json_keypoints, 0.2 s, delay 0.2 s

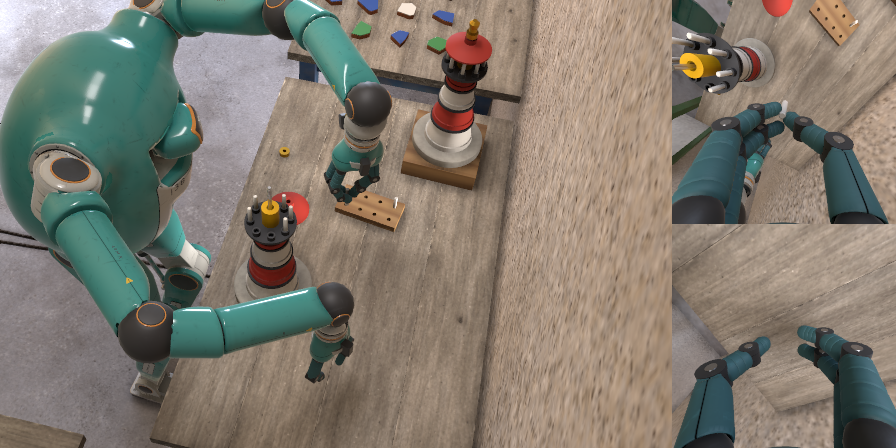R 530 -307 133, 0 0 -100, 37 93 0, 30, tips 0 -24 145, 12 23 146, -12 23 147. L 506 -68 366, -7 1 -100, 87 49 -6, 0, tips 0 8 146, 12 -11 147, -12 -6 146. Base. Camera 633 -941 1504, -10 57 -82, 97 23 4
{"right": {"points": [530.0, -306.3, 253.0, 521.0, -329.9, 133.0, 539.4, -283.8, 132.9], "thumb": [0.0, -23.8, 145.3], "index": [11.5, 22.7, 146.5], "middle": [-11.5, 23.0, 146.7]}, "left": {"points": [514.5, -68.6, 485.4, 514.8, -62.9, 365.1, 497.4, -72.8, 366.3], "thumb": [0.0, 7.7, 145.8], "index": [11.5, -10.6, 147.2], "middle": [-11.5, -6.4, 145.7]}, "base": [0.0, 0.0, 0.000]}

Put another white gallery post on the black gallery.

{"right": {"points": [529.9, -306.4, 252.9, 521.0, -329.8, 133.0, 539.3, -283.9, 132.8], "thumb": [0.0, -23.9, 145.2], "index": [11.5, 22.8, 146.4], "middle": [-11.5, 23.1, 146.7]}, "left": {"points": [437.7, -117.7, 509.0, 437.9, -112.1, 388.7, 420.6, -122.0, 389.9], "thumb": [0.0, 4.6, 144.4], "index": [11.5, -6.3, 145.5], "middle": [-11.5, -6.5, 145.6]}}
